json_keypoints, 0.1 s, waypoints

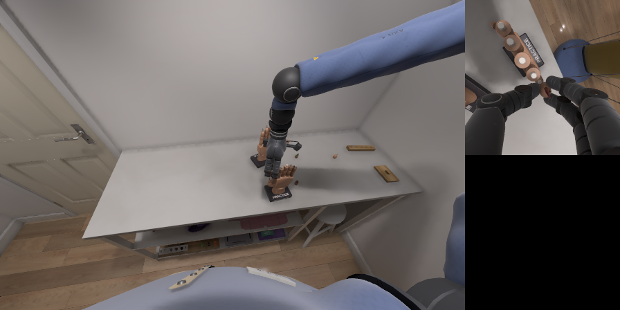R 534 -159 1062, -17 -5 -98, -93 34 15, 6, tips 0 -15 177, 15 15 178, -15 13 178. Base. Camera 136 -3 1608, 67 3 -75, 4 -100 0
{"arm": {"points": [555.2, -152.6, 1180.4, 546.3, -163.2, 1060.5, 522.3, -154.3, 1064.3], "thumb": [0.0, -14.6, 176.7], "index": [15.2, 14.6, 178.3], "middle": [-15.2, 12.9, 178.2]}, "base": [0.0, 0.0, 0.000]}

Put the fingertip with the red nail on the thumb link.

{"arm": {"points": [555.3, -153.2, 1182.0, 543.9, -162.6, 1062.5, 525.3, -155.8, 1065.4], "thumb": [0.0, -10.7, 175.3], "index": [15.2, 10.8, 176.8], "middle": [-15.2, 10.0, 177.4]}}
